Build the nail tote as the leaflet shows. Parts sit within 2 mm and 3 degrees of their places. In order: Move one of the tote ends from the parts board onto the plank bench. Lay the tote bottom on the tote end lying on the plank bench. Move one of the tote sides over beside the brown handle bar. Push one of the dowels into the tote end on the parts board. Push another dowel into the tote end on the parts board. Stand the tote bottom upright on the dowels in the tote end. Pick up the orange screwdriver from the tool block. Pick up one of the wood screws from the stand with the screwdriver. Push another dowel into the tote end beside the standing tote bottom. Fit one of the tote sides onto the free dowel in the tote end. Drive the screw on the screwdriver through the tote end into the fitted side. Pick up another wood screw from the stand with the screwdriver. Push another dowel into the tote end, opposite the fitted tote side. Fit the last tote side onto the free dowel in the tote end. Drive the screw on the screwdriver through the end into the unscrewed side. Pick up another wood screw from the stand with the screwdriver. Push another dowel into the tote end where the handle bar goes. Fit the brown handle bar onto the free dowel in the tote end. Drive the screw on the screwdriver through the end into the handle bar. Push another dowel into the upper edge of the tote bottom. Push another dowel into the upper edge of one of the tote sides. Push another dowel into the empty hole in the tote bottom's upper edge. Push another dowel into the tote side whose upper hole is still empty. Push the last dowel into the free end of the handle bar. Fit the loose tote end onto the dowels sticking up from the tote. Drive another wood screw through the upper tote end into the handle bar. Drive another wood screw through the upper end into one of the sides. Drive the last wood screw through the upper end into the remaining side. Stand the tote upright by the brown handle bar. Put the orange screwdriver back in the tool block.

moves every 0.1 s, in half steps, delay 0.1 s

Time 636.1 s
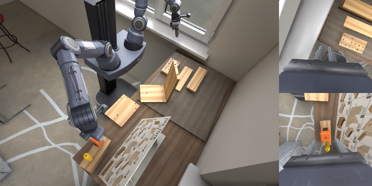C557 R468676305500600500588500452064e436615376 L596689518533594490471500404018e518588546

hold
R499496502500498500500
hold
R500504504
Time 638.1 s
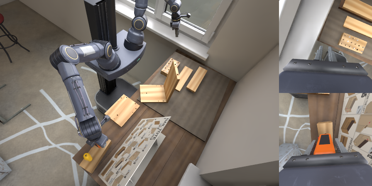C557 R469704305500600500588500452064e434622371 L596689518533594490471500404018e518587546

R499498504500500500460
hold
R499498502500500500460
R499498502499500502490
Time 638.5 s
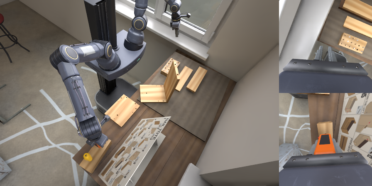C557 R469704305500600500588500452042e434622372 L596689518533594490471500404018e518587546

R499498502499500502490
R499498502500500500490
hold
hold
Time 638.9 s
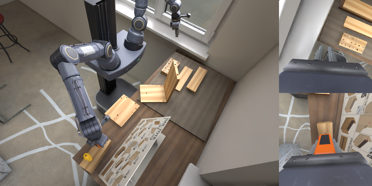C557 R469704305500600500588500452042e434622371 L596689518533594490471500404018e518587546

hold
hold
hold
R499498504
R500498504
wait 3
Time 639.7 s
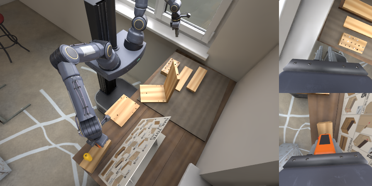C557 R469704305500600500588500452042e434622372 L596689518533594490471500404018e518587546

R499490504
R499480504
R499464504
R501452503
R501438503
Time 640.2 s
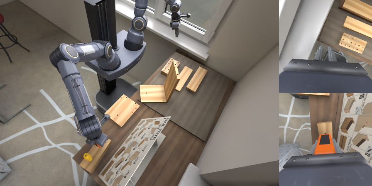C557 R469700305500600500588500452042e434621372 L596689518533594490471500404018e518588546

R502434505
R508436514
R516442527e499474521
R535460556
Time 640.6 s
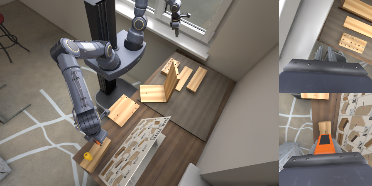C557 R470688307500600500588500452042e435617375 L596689518533594490471500404018e518588546

R549478580500502500500
R566486599
R569488607500502500500
R567492606502504501500
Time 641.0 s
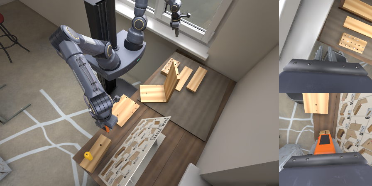C557 R481684323500600499588500452042e436608384 L596689518533594490471500404018e518587546

R569494607
R572494606501504498500
R570492605e511478528
R568492604500502500500
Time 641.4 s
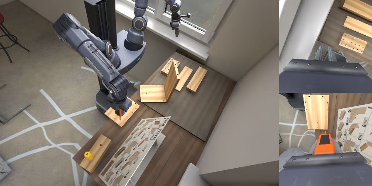C557 R496683345500600500586500449042e439600392 L596689518533594490471500404018e518587546

R568492604500502500500
R570492605
R568492604503504499500
R568494604
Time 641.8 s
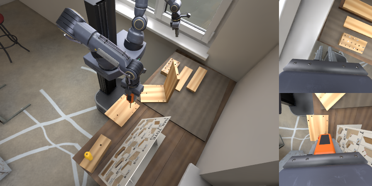C557 R510682366500600499585500448042e442597396 L596689518533594490471500404018e518587546

R567494606500504500500
R568494604
R570492605500502500500e552514470
R569494602503502499500e561518467
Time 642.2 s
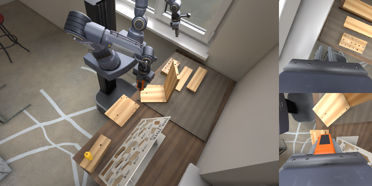C557 R524682388499600499584500446042e449597393 L596689518533594490471500404018e518587546

R568494604503504499500e574518474
R570492605e585516484
R568492604500504500500e592516494
R568494604e597518504
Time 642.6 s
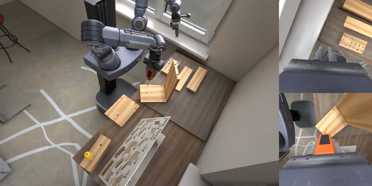C557 R537681406499600500583501444042e464601388 L596689518533594490471500404018e518587546

R566494603e600518513
R568492604501502498500e600518524
R568492604501504498500
R567494602
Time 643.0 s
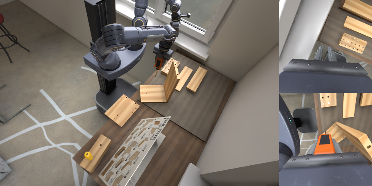C557 R553680431499600500582501443042e486604390 L597689518533594490471500404018e518587546

R567494602501502498500
R564496598501504498500
R558502592
R542518565e561528544
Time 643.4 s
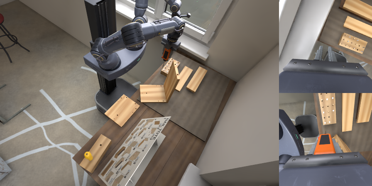C557 R567680451499600500580501441042e505608402 L597689519533594490471500404018e518587546

R526534539e542526524
R510536514e523520506
R499526502
R496514499
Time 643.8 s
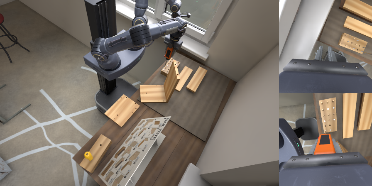C557 R573686459500600500580500441042e514613408 L597689519533594490471500404018e518587546

hold
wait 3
R496496499
R495496496
hold
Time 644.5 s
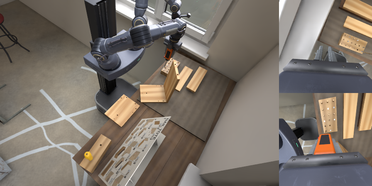C557 R573688459500600500580500441042e515614408 L597689519533594490471500404018e518588546

hold
hold
R495506496
R496516492
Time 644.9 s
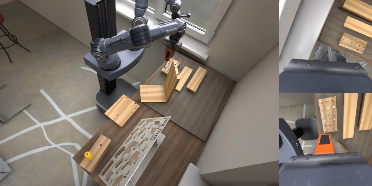C557 R572688458500600500580500441042e514614408 L597689519533594490471500404018e518588546

R496520492
R497518497
R496512499
R496510499
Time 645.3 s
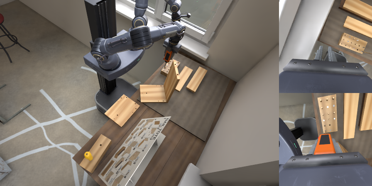C557 R572692458500600501580500441042e515615407 L597689519533594490471500404018e518587546

R498508499
hold
hold
hold
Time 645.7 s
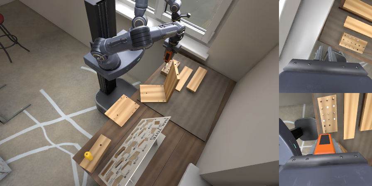C557 R572692458500600501581500441042e515615407 L597689519533594490471500404018e518587546

R494504498
R496500499
R496500499
hold
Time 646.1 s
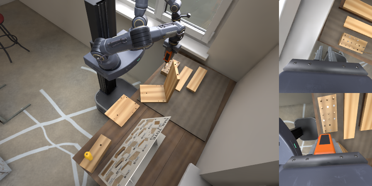C557 R572692457500600500581500441042e515615407 L597689519533594490471500404018e518588546

hold
hold
R498498499
R498494499
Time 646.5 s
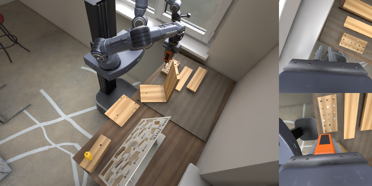C557 R572692458500600500580500441042e515615407 L597689519533594490471500404018e518588546

R498484499
R496472500
R496454500
R496444500
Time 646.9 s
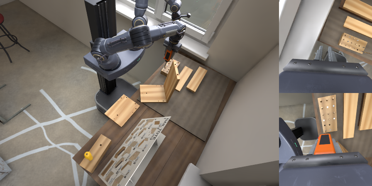C557 R572689457500600500580500441042e514614407 L597689519533594490471500404018e518588546

R498442499
R498452499
R498468499
hold
